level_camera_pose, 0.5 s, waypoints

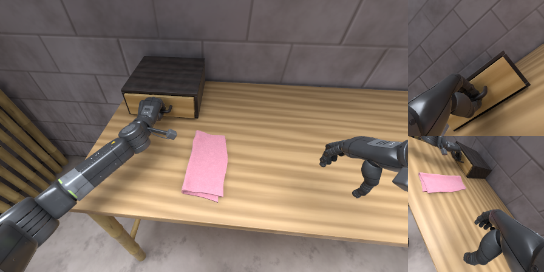R 311 394 244, 0 100 0, -39 0 92, 73, tips 15 3 124, 21 90 125, 4 91 125, -12 91 122, -27 91 109. L -167 492 596, 7 73 68, -8 68 -73, 0, tips 15 -41 123, 21 -50 125, 4 -48 122, -12 -49 121, -28 -56 110. Base. Head 6 43. Camera 556, 0 73 69, 100 1 0
R578599311500600500461500592073t500500500i500500500m500500500r500500500l500500500 L458623399507573568492568427000t500500500i500500500m500500500r500500500l500500500 B500500500 E500500

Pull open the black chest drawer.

Rt500501500i500501500r500501500l500502500 L458622397507573568493568427000t506465478i497522488m501504498r501505498l502506498 E501500
